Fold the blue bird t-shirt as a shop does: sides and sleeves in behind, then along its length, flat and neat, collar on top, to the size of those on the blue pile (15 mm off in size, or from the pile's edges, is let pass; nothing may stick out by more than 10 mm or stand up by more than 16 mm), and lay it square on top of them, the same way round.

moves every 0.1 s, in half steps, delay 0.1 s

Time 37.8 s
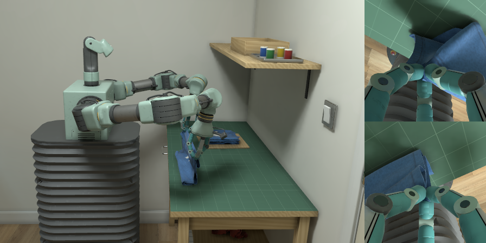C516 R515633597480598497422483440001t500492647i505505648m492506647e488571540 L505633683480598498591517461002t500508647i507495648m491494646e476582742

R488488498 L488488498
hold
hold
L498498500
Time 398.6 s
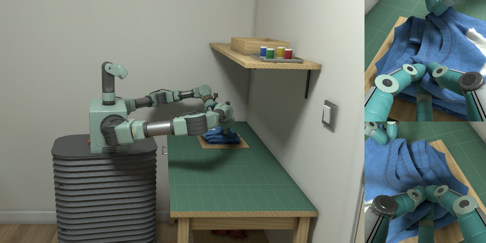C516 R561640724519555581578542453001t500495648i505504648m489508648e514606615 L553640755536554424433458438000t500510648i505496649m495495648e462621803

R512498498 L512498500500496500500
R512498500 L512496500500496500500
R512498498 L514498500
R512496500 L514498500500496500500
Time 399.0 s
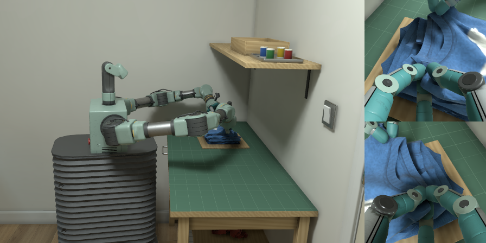C516 R564640724519555581578542453001t500495648i505504648m489508648e514607616 L555640755538554425435458437000t500510648i505496649m495495648e463621802

R514496498 L516498500500496500500
R516496500 L516496500
R516498498 L516496500500496500500
R516498498 L516498500502496500500
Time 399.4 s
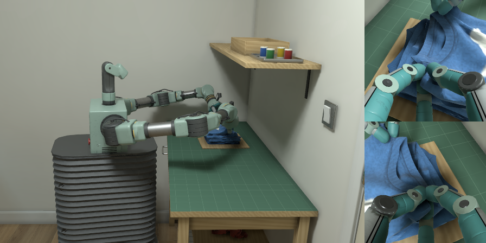C516 R567640724519555581578542453001t500495648i505504648m489508648e515608618 L558640755539554426436458435000t500510648i505496649m495495648e466621800

R516498498 L516498500
R516498500 L518498500500496500500
R516498500 L518498500500496500500
R516498500 L516498500
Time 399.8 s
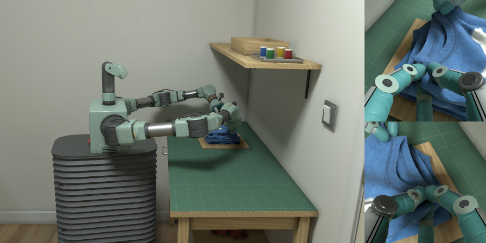C516 R570640724519555581578542453001t500495648i505504648m489508648e515609620 L562640756541554427438458434000t500510648i505496649m495495648e468620797

R514498500 L514498500500496498500
R512496500 L512496500
R508496499 L510496499
R506496499 L506496499
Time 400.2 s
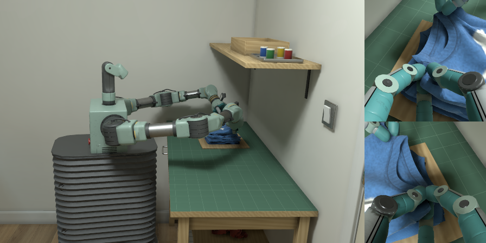C516 R573640724519555581578542453001t500495648i505504648m489508648e516610622 L565640756543554428439458433000t500510648i505496649m495495648e470620795

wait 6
L496498497
hold
hold
R498498498 L498498498500498500500
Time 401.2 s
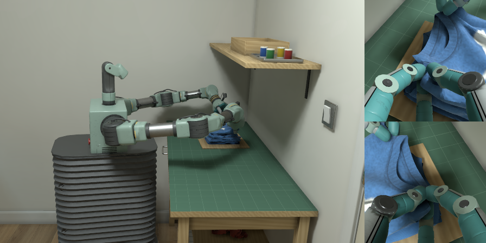C516 R574640724520555581578542453001t500495648i505504648m489508648e516610623 L566640756543554428439458433000t500510648i505496649m495495648e471620794

R500498498 L500498500
R504500499 L504500501
R506502499 L506500501500496500500
R508504499 L508502499
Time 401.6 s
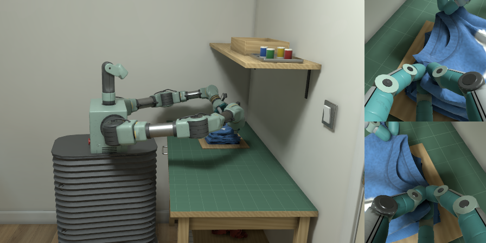C516 R574640724519555581578542453001t500495648i505504648m489508648e516611623 L567640757544554428440458432000t500510648i505496649m495495648e471620793

R508504497 L508504499500496500500
R508504497 L508506499500496500500
R506504497 L508506499
R506506499 L506506499502496500500
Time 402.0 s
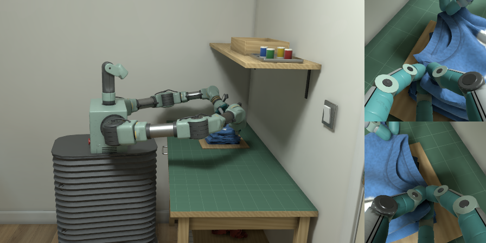C516 R576641724519555581578542453001t500495648i505504648m489508648e516612625 L569642757545554429442458431000t500510648i505496649m495495648e472620792

R504508499 L506508499
R504510501 L504510499
R502510498 L502512498500498500500
R502508500 L500510498
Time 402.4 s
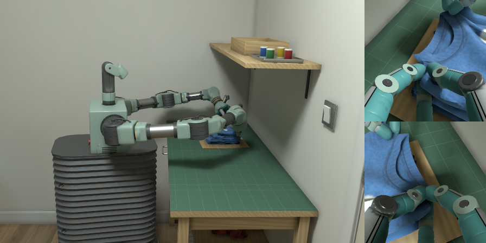C516 R578644724519555581578542453001t500495648i505504648m489508648e517614626 L571644757546555430443458430000t500510648i505496649m495495648e473621791

R500506498 L500508498
hold
hold
hold
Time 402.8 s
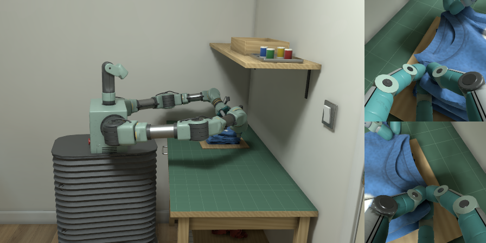C516 R578645724520555581578542453001t500495648i505504648m489508648e517615626 L571645757546555430443458429000t500510648i505496649m495495648e473622791

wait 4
Rt500517490i481488485m522486485 L496494497t500482490i478513484m520513485
R496496499t500502496i495496493m509493493 L499492496t500496495i493505492m506505493
Rt500484499i515508498m490504497 L499490496t500515498i514493497m486493498
R496494501t500470500i523513499m481509498 L499492494t500522498i524487498m479490498
R495494503t500472500i526516501m479512500 L499490494t500524499i526486499m473486500
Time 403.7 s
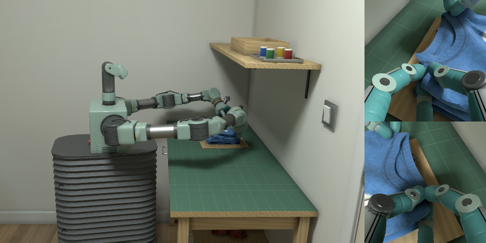C516 R578645724520555581578542453010t500487647i510505645m487508646e517614626 L571644757546555430443458430009t500516646i509495645m491494645e474621790

R497492504i517510501m486508501 L499490494t500514500i517490501m483491501
Rt500495499i507504500 L499490494
R498492502m499501500 L497490495i502499501
R498492500t500501500 L498490498500498500500
